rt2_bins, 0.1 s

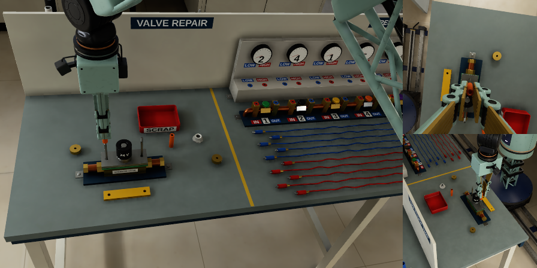R 702 584 179, 1 0 -100, 100 0 1, 13. Camera 5 567 876, 66 -23 -71, -21 -97 12

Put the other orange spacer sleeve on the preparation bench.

0 132 123 137 128 128 128 255
